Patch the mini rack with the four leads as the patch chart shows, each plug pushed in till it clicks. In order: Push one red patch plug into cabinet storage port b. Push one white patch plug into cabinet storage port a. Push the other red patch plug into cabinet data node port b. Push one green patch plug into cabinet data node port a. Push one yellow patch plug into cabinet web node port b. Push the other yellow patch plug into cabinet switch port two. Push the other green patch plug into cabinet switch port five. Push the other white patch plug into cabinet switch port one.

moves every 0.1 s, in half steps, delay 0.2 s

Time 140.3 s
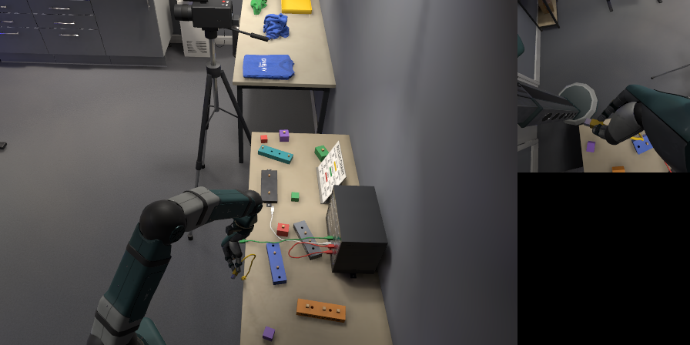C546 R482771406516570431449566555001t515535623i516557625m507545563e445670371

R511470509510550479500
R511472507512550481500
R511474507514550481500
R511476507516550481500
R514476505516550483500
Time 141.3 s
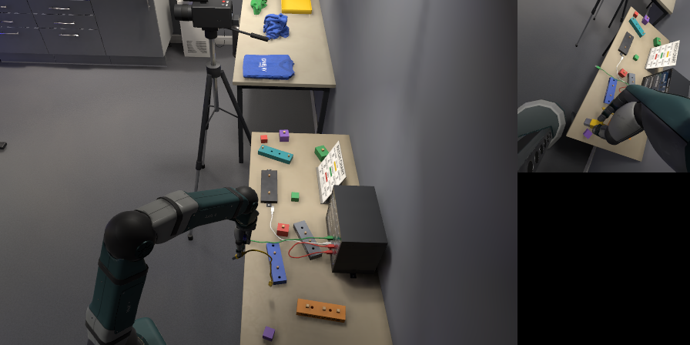C546 R487759411484586451535551578001t515535623i516557625m507545563e435659355

R514480503523550492500
R514478501523550492500
R512480499525548492500
R512480499527548494500
R512480499526548496500
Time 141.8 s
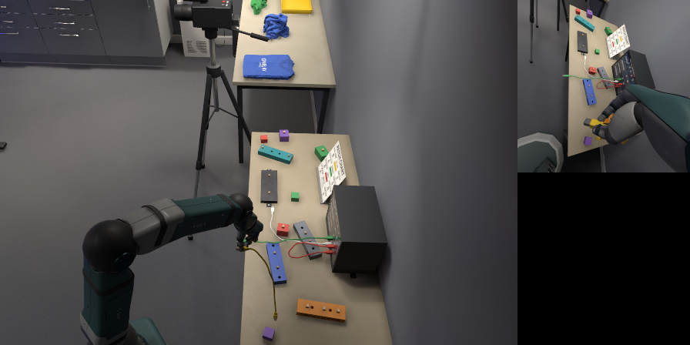C546 R490754412474595481572532562001t515535623i516557625m507545563e428655346

R514482499528548497500
R514482499530546497500
R512482499532544497500
R512484499534544499500
R512484497534544501500
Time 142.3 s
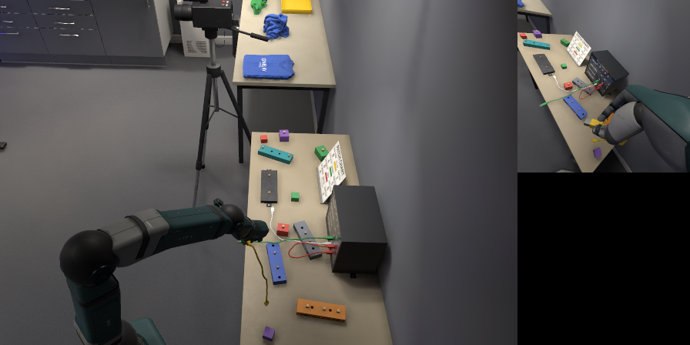C546 R493749414477595519594516531001t515535623i516557625m507545563e421654339

R512484497536542501500
R510486499538540502500
R510488499536536503500
R510490499532530503500
R508492499526524502500
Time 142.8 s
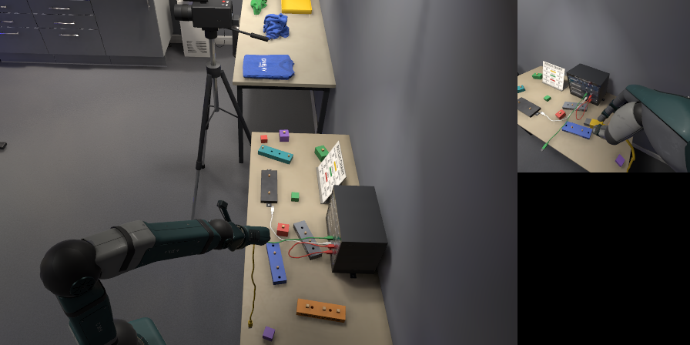C546 R497744415490582556599513499001t515535623i516557625m507545563e416653334

R506494501520518502500
R504496500512510501500
R502498500506504501500
hold
R500500498
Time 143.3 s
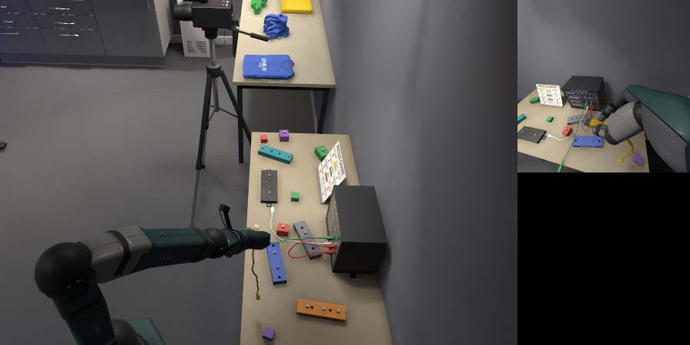C546 R498742416497571570598516487001t515535623i516557625m507545563e415653334

hold
hold
hold
hold
R500500498
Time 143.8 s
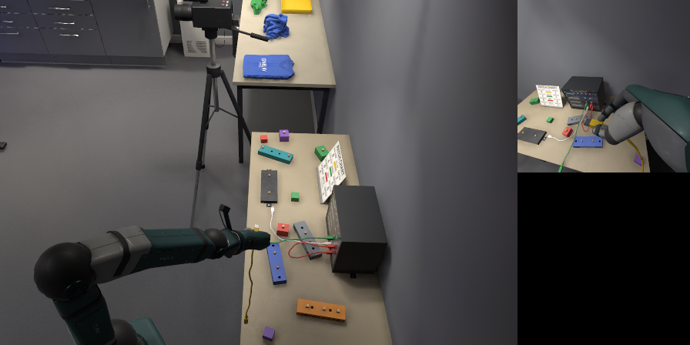C546 R498742416497572570598516487001t515535623i516557625m507545563e415653333

hold
hold
hold
hold
R500500500
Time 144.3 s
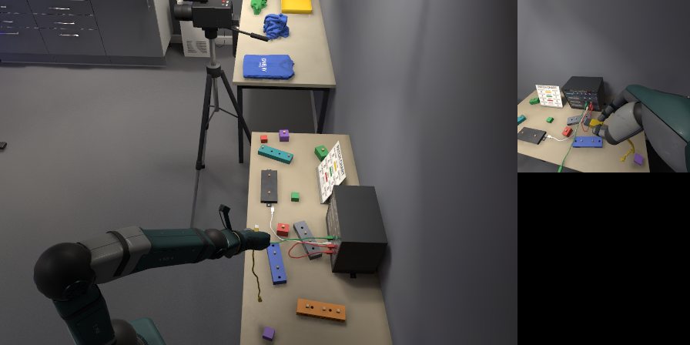C546 R498742416498572570598516487001t515535623i516557625m507545563e415653333

hold
hold
hold
Rt505528487
hold
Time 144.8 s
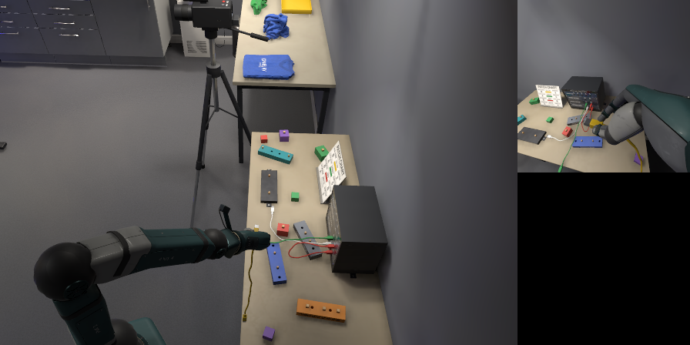C546 R498742416498572570598516487001t515535623i516557625m507545563e415653333

hold
hold
hold
hold
B501500499
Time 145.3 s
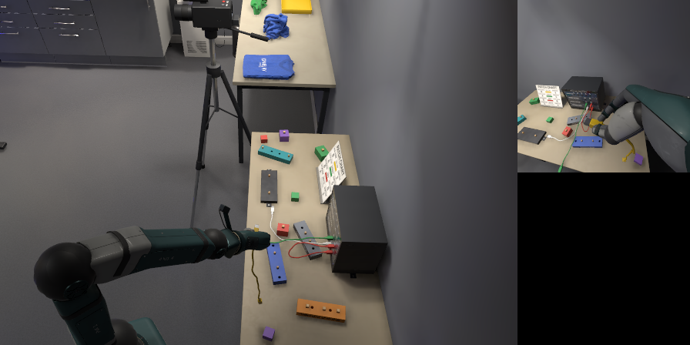C546 R498742416498572570598516487001t516535623i516557625m507545563e415653333

B503500496
B508500493
B513500489
B518500484
B522500480
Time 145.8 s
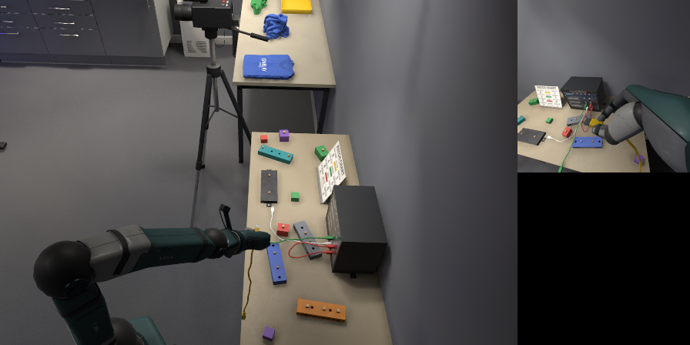C546 R498742417499572570598516485001t516535623i516557625m507545563e413653336

B527499476
B531499472
B535499470
B540499467
B544498462
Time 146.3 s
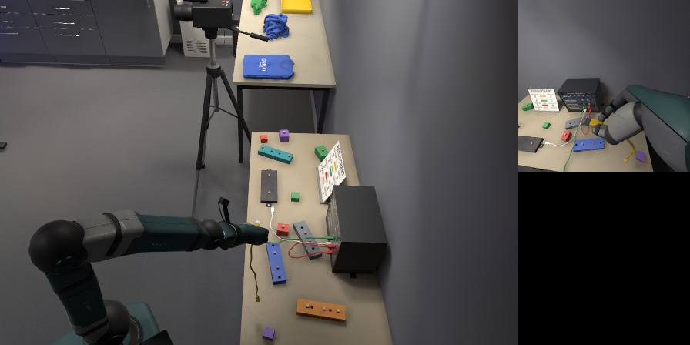C546 R498742422505572570596516476001t516535623i516557625m507545563e406653349

B548498459
B551498457
B555498454
B558497450
R502500500 B561497447
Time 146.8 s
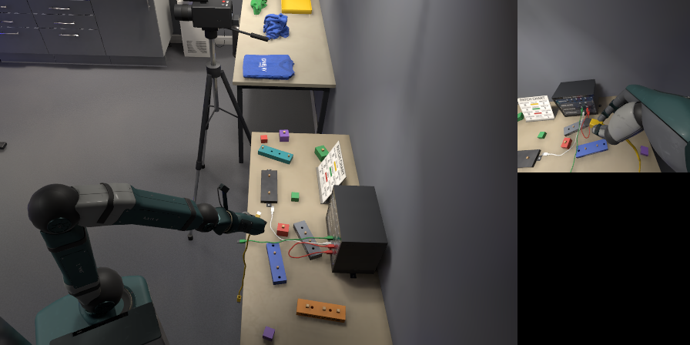C546 R499742431516572568591516462001t516535623i516557625m507545563e396653373

B563497446
B565496445
R500500500500500502500 B568496442
B571496441
R502500502500500500500 B572496439
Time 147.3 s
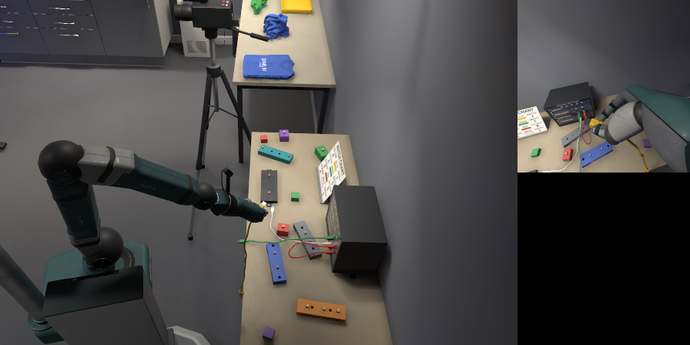C546 R502742443531572562579517441001t516535623i516557625m507545563e390653407

R502500500 B573495437
B574495437
B575495437
B575495437
B576495437
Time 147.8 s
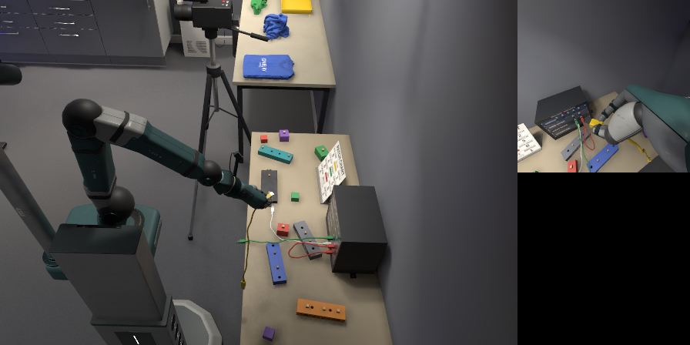C546 R508742453544572554565516425001t516535623i516557625m507545563e391653447

Rt503528487 B575495437
B575495437
B574495438
B573495439
B571495440
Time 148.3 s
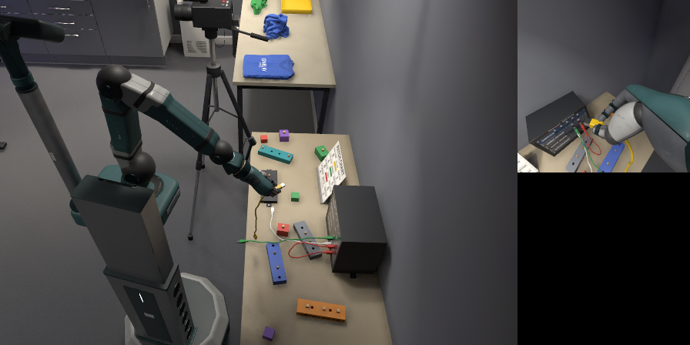C546 R517742464556572542545516412001t516535623i516557625m507545563e402653486

B570496442
B568496444
B566496445
B564496447
B561497450
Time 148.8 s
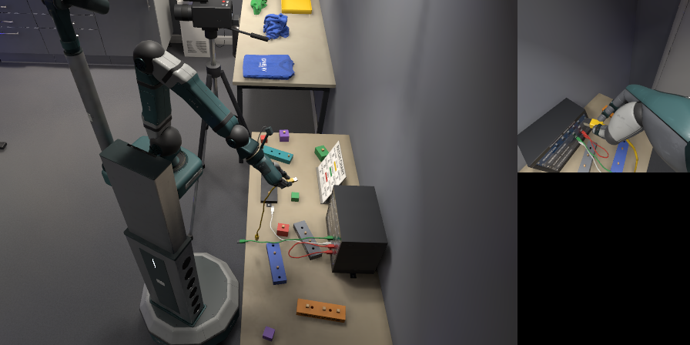C546 R527742471564572528523516404001t516535623i516557625m507545563e420653519

B557497454
B554497456
B551498459
B548498463
B544498465
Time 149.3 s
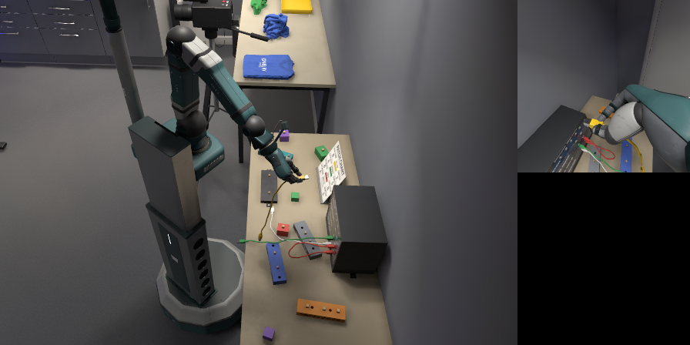C546 R537742475568572515505516401001t516535623i516557625m507545563e440653542

B540498468
B535499474
R500500500 B531499478
B527499481
B522499484
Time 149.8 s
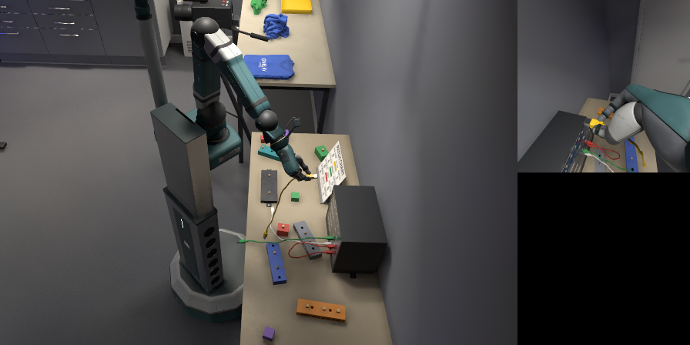C546 R544742477569572506492516402001t515535623i516557625m507545563e456653555

B518500489
B513500491
B508500494
B504500496
hold
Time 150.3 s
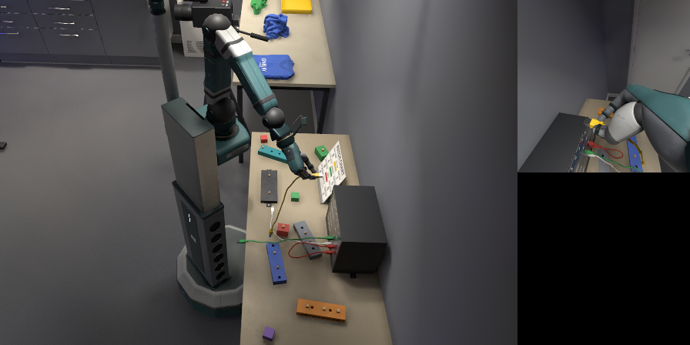C546 R547742478570572504488516402001t515535623i516557625m507545563e463653560

hold
B500500500
hold
hold
hold
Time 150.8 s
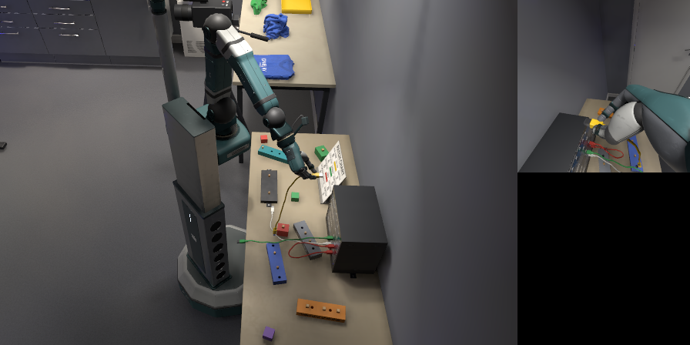C546 R548742478570572504489516402001t515535623i516557625m507545563e464653561

hold
hold
hold
hold
hold
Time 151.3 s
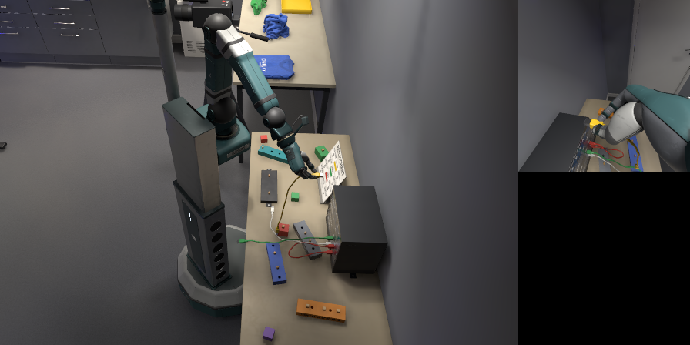C546 R547742478570572504488516402001t515535623i516557625m507545563e464653560

hold
hold
hold
hold
hold
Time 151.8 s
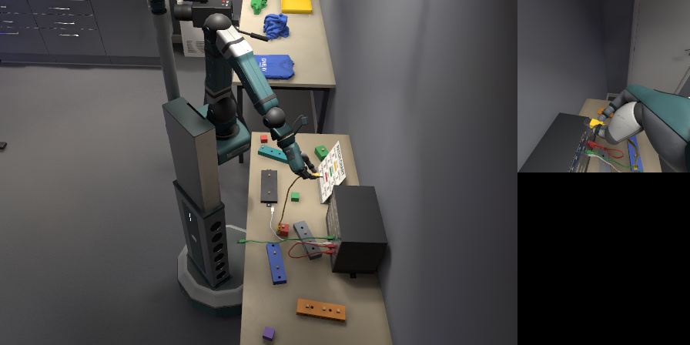C546 R547742478570572504488516402001t515535623i516557625m507545563e464653560

hold
hold
hold
hold
hold
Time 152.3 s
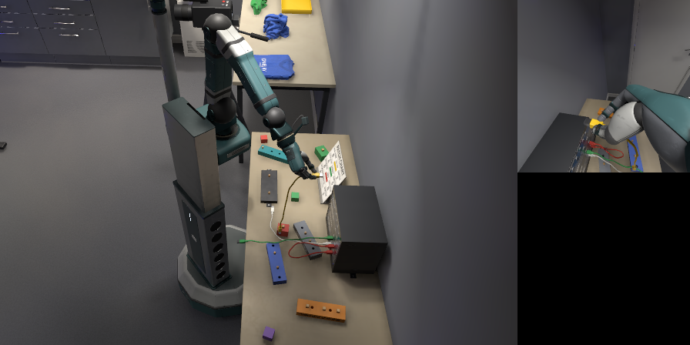C546 R547742478570572504488516402001t515535623i516557625m507545563e464653560

hold
hold
hold
hold
hold
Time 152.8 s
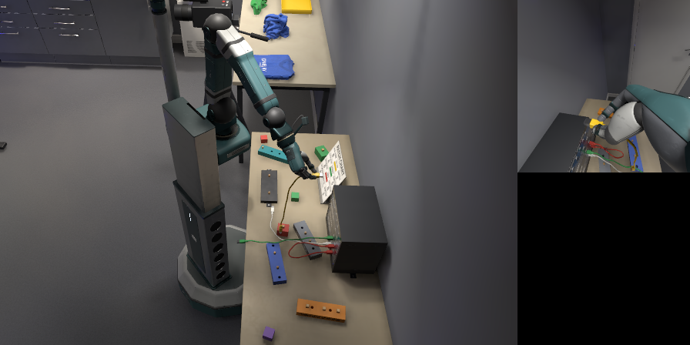C546 R547742478570572504488516402001t515535623i516557625m507545563e464653560

hold
hold
hold
R479498488495500506500
R456496474491498513500
R435496462488496521500
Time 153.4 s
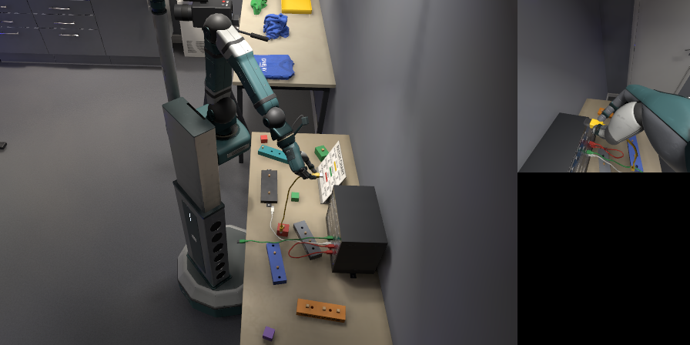C546 R546742477569573503488515402001t515535623i516557625m507545563e463653561

R422498457486496525500
R416506458485496527500
R415516462487496527500
R425540469490496523500
R442564477492498517500
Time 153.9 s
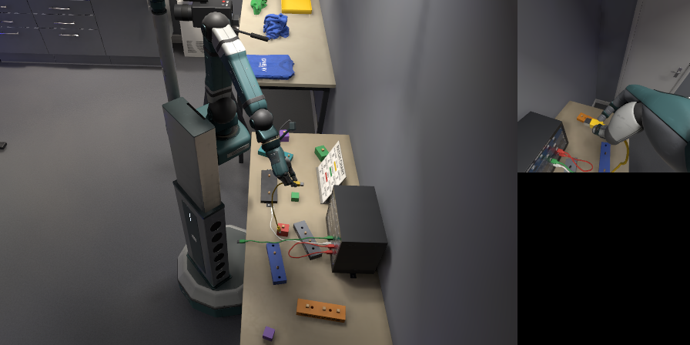C546 R526744467551586496491501400001t516535623i516557625m507545563e462653563

R467584485
R491592491498500504500
R516592496500500498500
R541584496501500492500
R563570496501498486500
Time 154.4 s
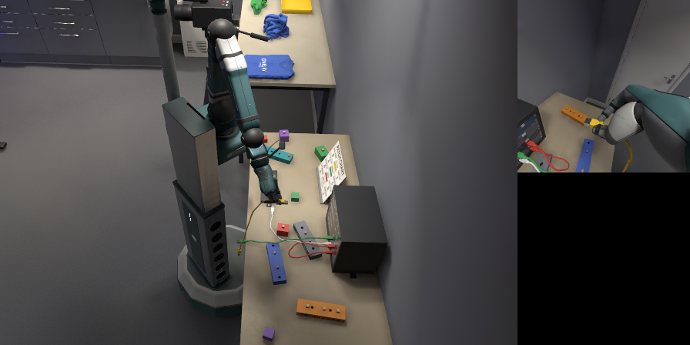C546 R520765464545589494492497400001t516535623i516557625m507545563e470654548

R577558497501498484500
R580554501502498482500
R578556503504498482500
R572564501503500484500
R566572500503500486500
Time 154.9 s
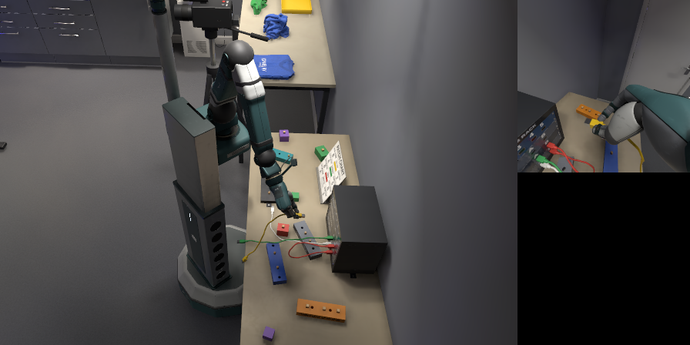C546 R539782463557582496494500400001t516535623i516557625m507545563e485663528

R556580501501498488500
R548586498501498490500
R546588498501498492500
R544584498501496494500
R540574500500496496500
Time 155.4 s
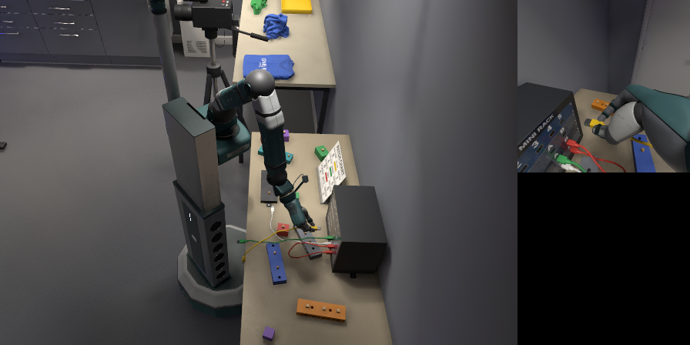C546 R556806463566576499496503400001t516535623i516557625m507545563e503681512

R536562501500496498500
R528546503500496500500
R518532500500498500500
R508516499
R502504500
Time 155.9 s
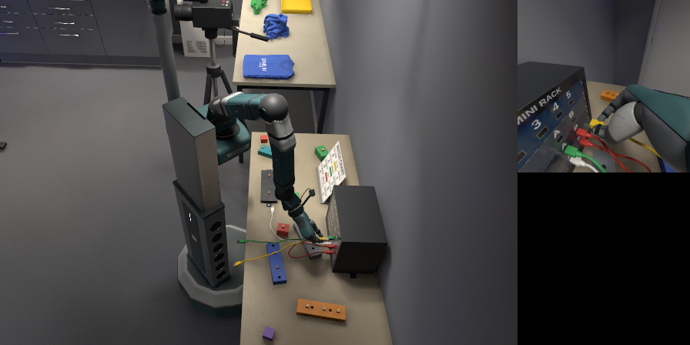C546 R563820463566575502499503400001t516535623i516557625m507545563e512696507

hold
hold
R500500500
hold
hold
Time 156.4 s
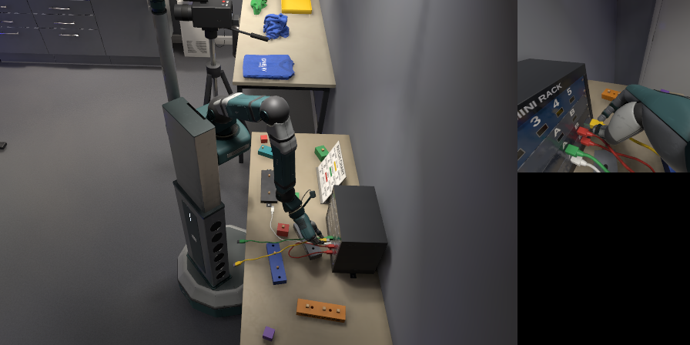C546 R563820463567575502499503400001t516535623i516557625m507545563e512696506

hold
R512500501500500496500
R522502502501502492500
R524502502501500492500
R520500500
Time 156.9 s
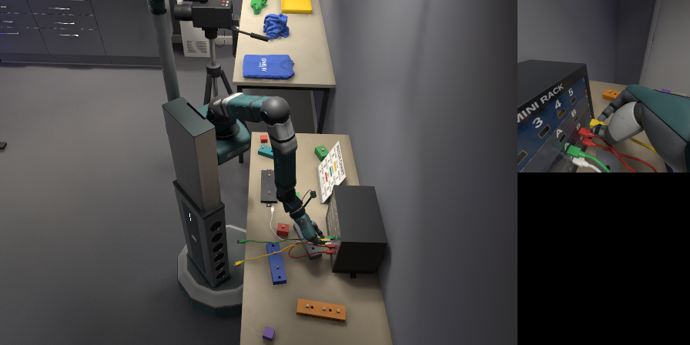C546 R566820463569573502499503400001t515535623i516557625m507545563e513698507

R516498499498498500500
R510500501
R506500499500500500500
R504500496
R504500498500500500500
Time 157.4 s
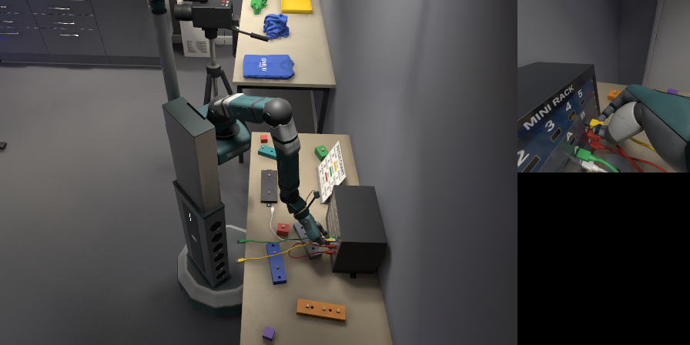C546 R569820463570572502500503400001t515535623i516557625m507545563e515699507

R506500499
hold
R504500500
hold
hold
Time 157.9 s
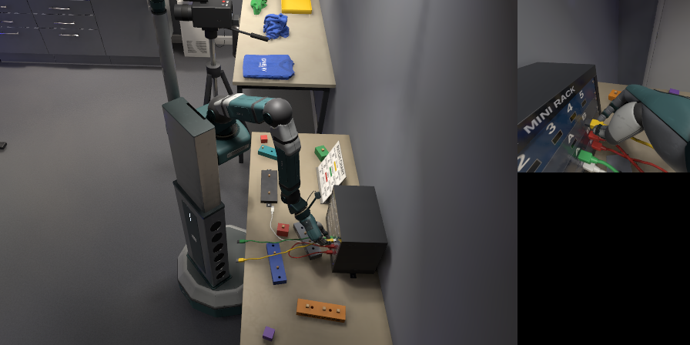C546 R570820463570571502500503400001t515535623i516558625m507545563e515699507

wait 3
Rt507538479i509462476
R504498500t507540477i509460473
R508498503500498500500t508541476i510459472
R514496505i510458472
R515496507500498500500
R513498507500498500500
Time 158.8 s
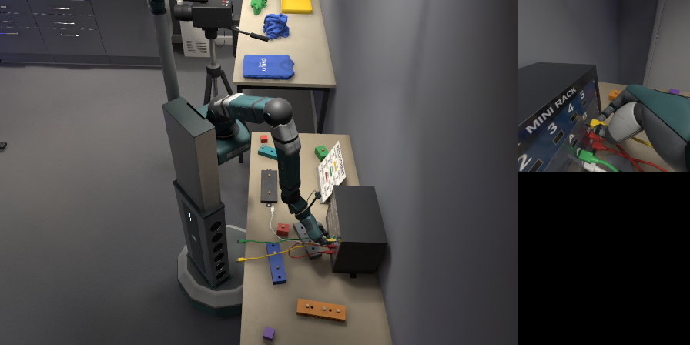C546 R571820463570571503501503400000t515536623i516558625m507545563e515699508

R518498506500496500500
R522500506
R526500506
R528500507498496500500t508539477
R528500507
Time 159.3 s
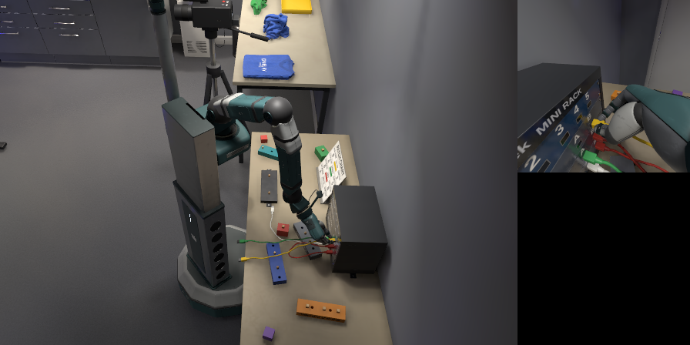C546 R572819463570572504502504400000t513538622i516560625m507545563e516698508

R524502504
hold
hold
R512504501500500498500t506520491i505474489
R502504498500502498500t500499500i500499500
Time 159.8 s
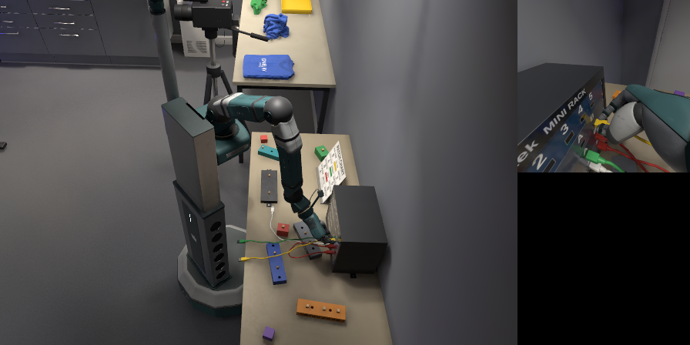C546 R573819464569572504503503400000t510540621i515562626m507545563e516698509

R502504498t500498500i500502500
Rt500497500i500504500
hold
R498502500
R492502499498500500500i500499500
